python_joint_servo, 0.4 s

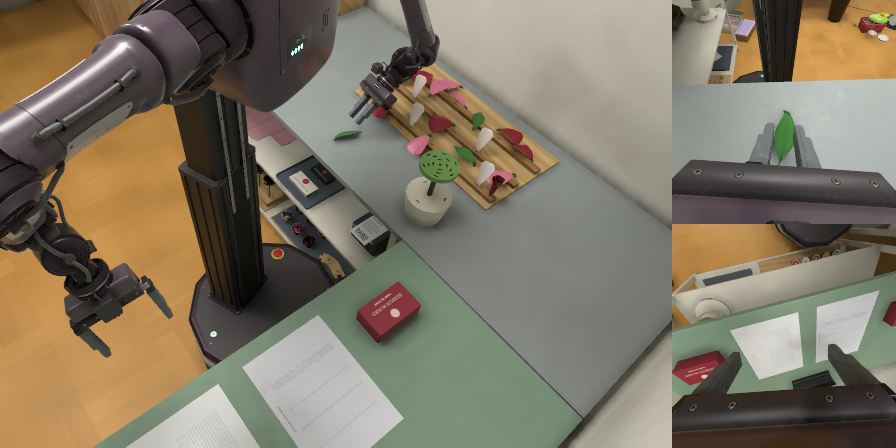R joints -39 102 -84 118 59 -10 104, 67 -449 975, 42 0 -91, 42 89 19, 110. L joints -2 64 -62 54 -61 38 120, 53 426 823, -33 -65 -69, -88 47 -3, 24. Torso joints 930. Base. Camera 500 -616 1822, -24 54 -81, 86 50 8
right.servo_j([-0.681, 1.783, -1.464, 2.068, 1.035, -0.171, 1.819])
right.gripper.move(0.110)
left.servo_j([-0.034, 1.118, -1.088, 0.950, -1.068, 0.659, 2.093])
left.gripper.move(0.024)
torso.move(0.930)
base.move(0.000, 0.000, 0.000)

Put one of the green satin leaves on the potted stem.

right.servo_j([-0.681, 1.777, -1.462, 2.063, 1.032, -0.172, 1.820])
left.servo_j([0.342, 0.812, -1.436, 0.583, -1.341, 0.448, 2.168])
torso.move(0.932)
base.move(0.000, 0.000, 0.001)
